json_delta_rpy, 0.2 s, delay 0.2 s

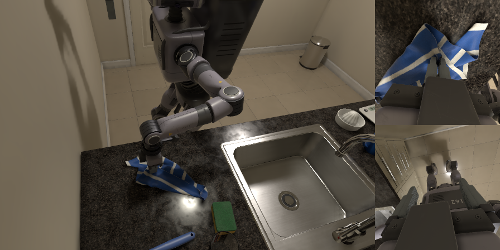R 340 22 1274, 0 0 -100, 0 -100 0, 94. L 288 590 926, 2 0 -100, 7 -100 0, 8. Camera 346 1049 1677, -24 -63 -74, -96 28 7

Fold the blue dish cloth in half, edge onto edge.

{"left": {"position": {"x": 0.1, "y": -1.2, "z": 0.0}, "grip": 0.03}}
